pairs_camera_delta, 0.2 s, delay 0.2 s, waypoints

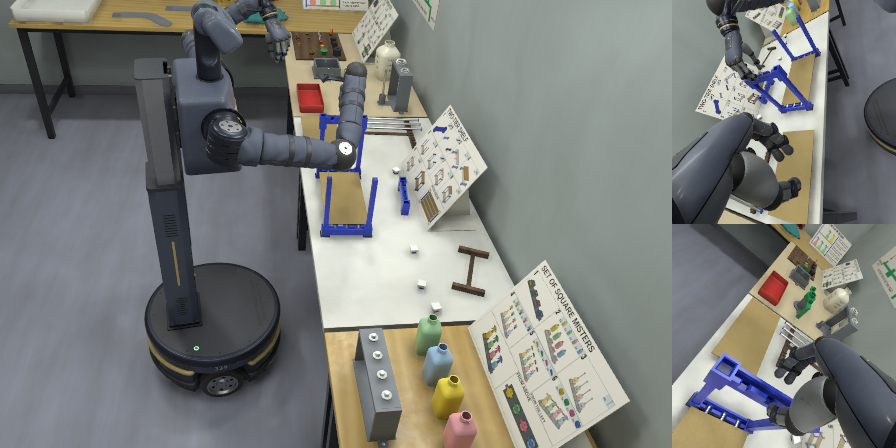R 29 -397 1977, -7 76 65, -6 -65 76, 31, tips 15 24 124, 24 70 126, 6 70 125, -10 40 65, -21 39 59. L -231 -637 2142, -7 77 63, -64 -52 57, 28, tips 15 -26 124, 23 -68 125, 7 -68 126, -10 -40 66, -21 -39 60. Base. Camera 1222, 8 -77 -63

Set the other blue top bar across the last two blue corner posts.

R: position x=+0 y=-2 z=-2 rotation rx=-0.1 ry=+0.0 rz=+0.0 grip=+1 thumb thumb_x=+0 thumb_y=+0 thumb_z=+0 index index_x=+0 index_y=+0 index_z=+0 middle middle_x=+0 middle_y=+0 middle_z=+0 ring ring_x=+0 ring_y=+0 ring_z=+1 little little_x=+0 little_y=+1 little_z=-1 | L: position x=+0 y=+0 z=+0 rotation rx=+0.2 ry=-0.1 rz=+0.3 grip=-1 thumb thumb_x=+0 thumb_y=+0 thumb_z=+0 index index_x=+0 index_y=+0 index_z=+0 middle middle_x=+1 middle_y=+0 middle_z=+0 ring ring_x=+0 ring_y=+0 ring_z=+0 little little_x=+1 little_y=+0 little_z=-1 | base forward=+0 left=+0 turn_left=+0.0
